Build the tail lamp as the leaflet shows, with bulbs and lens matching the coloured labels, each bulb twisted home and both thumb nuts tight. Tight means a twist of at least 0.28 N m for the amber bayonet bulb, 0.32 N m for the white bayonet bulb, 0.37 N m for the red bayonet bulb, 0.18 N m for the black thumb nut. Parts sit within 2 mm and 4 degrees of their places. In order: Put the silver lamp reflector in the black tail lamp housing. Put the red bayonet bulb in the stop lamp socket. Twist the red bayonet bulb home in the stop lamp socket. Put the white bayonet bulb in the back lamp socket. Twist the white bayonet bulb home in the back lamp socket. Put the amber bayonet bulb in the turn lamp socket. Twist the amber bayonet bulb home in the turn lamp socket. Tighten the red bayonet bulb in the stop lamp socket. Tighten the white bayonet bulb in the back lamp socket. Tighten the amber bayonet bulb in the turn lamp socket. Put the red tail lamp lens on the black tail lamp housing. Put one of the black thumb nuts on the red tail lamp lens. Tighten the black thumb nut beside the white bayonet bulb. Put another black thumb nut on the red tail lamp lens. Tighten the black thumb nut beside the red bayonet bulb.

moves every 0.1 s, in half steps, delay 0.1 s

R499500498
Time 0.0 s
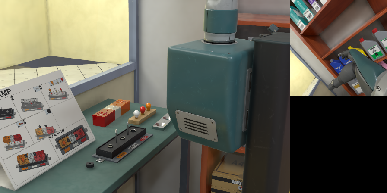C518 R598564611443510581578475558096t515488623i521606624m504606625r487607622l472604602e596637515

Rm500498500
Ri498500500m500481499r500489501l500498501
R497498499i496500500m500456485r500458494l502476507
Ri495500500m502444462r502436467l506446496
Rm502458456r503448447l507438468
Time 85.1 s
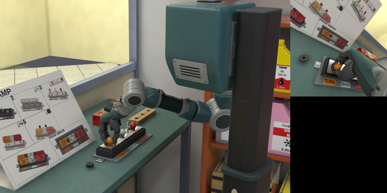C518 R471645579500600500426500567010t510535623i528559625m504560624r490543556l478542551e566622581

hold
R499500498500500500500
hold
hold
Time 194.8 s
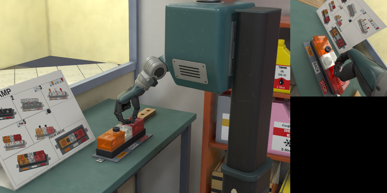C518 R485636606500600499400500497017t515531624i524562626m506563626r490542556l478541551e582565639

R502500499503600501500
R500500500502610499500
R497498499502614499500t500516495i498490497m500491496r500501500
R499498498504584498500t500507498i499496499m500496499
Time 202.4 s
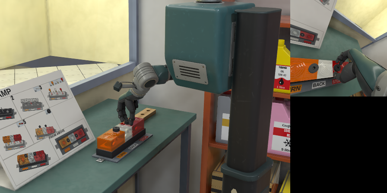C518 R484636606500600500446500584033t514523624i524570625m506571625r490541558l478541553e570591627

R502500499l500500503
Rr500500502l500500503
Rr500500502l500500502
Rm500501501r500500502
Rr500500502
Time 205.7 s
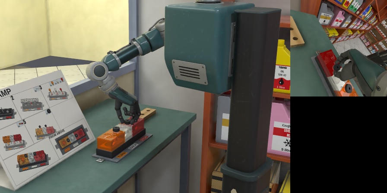C518 R484636606500600499600500497020t515529625i524565625m506564626r490540566l478539560e526556631

R500500500503604501500t503521493i498489497m500488495e547512521
R500498500501606502500m500488495r500500497l501501497
R500498500501608502500m500488495r500500497l501501497
R501498497501608502500e579506526
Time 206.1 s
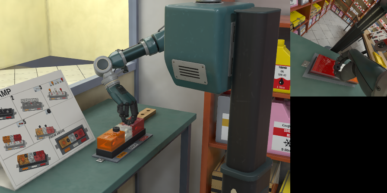C518 R484636606500600500569500428017t515531624i524564625m506564625r490540563l479539556e535559635

R501498497501606502500r500500497l500500498
R501498497501606502500l500500498
R501498497501608502500e597494517
R501498497501608502500r500501497l500501498
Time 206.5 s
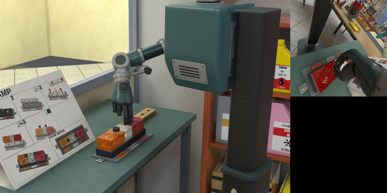C518 R484636606501600500497500400017t516531624i524564625m507563625r490540559l479540553e553560640

R501498497501606502500
R503498496501596502500
R503498496501580502500e549474504
R502498499501568502500r499501499l500501499
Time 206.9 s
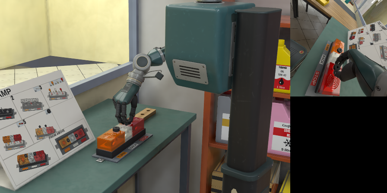C518 R485636606501600500430501428017t515531624i524564625m507563625r490541557l479541552e571558642

R503500496501564502500e538506496
R503500496501564502500t501515495i499492497m499491496r500501499e544540486
R503500496500566500500t501516495r500502499e545560479
R502500495500566500500t501518494i499491497m499490496e538570473
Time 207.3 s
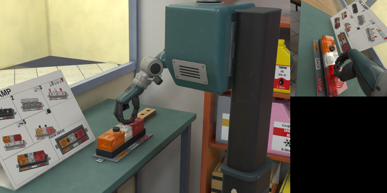C518 R485636606500600500405500469018t515531624i524564625m506563625r490542556l478542551e579559641

R503500496502568499500t502520493i498490497m500488495
R501500497502570499500
R500500500503566501500t505519493
R500500500503560501500t508520493
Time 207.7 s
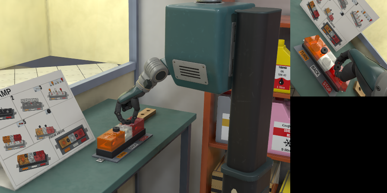C518 R485636606500600500402500519017t510531623i524563625m507565626r490543556l478542551e583572637

R502498499500552500500
R501498497500548500500
R498498496502546499500
R497498495502542499500t510520493
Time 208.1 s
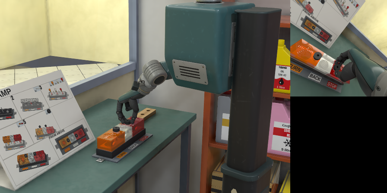C518 R485636606499600500416500554017t511531623i525563625m507563625r490543556l478542551e580580633

R497498495502540499500
R497498495502534499500
R498498496500520500500t512521493m498487495
R498498496500508500500
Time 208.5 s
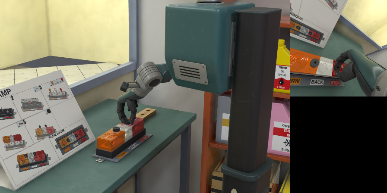C518 R484636606500600500433499575017t510531623i524562625m507564625r490543556l478542551e574587630

hold
Rt513521493
hold
Rt514522493m500488495
R498498496500510500500
R496498497500526500500
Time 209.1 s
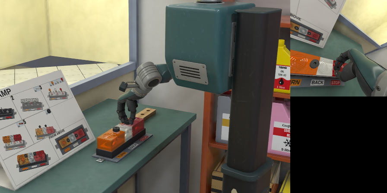C518 R484636606500600500434500575017t512531624i524562625m505563626r490543556l478542551e573588629

R495498496500526500500
hold
R498498496
R498498496500502500500t514522492i498493498
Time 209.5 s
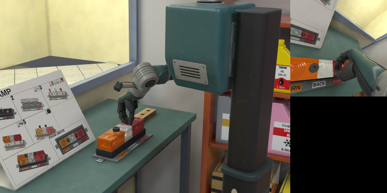C518 R484636606500600500445500583017t512530624i524561624m506564626r490543556l478542551e570591627

Rt513521492i498494498
R498498496500498500500t507510497i499497499m500494498
R498498496500492500500t499500500i501500500m500500501
R499498498500488500500t494498500i501501500m500501500
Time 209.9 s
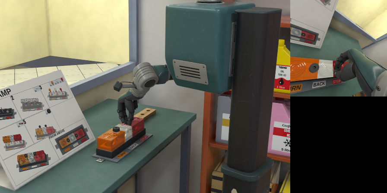C518 R484636606500600500444500583016t518531624i524561625m506564626r490543556l478542551e570591627

R501498497500490500500t495498500i500502500m500502500
R501498497500492500500t497498500i500503500m500502499
Rt498497499i500504500m500503499
R501498497500498500500t499492500i500510501m500508500r500499502l500499501
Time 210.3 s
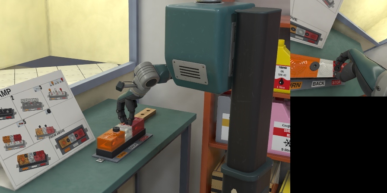C518 R484636606500600500438500579022t514527624i524563625m506566626r490543556l478542551e571589628

Rt501493500m500507500r500498506l501498505
Rr500498504l500498504
Rt502499500r500498507l501498504
Rt501501500m501499500l500499505
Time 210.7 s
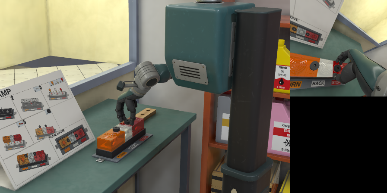C518 R484636606500600500437500578038t514520624i524572625m506573626r490541560l478540554e571589628

R501486497500494500500t501499500i500502500m501501500r500499505
R501466497500488500500t501500500i500501500m501500500r500500502
R503446505505478502500t500494500i500506500m500506500r500500501e515460524
R508434516509470504500t500489500i500511500m500511500
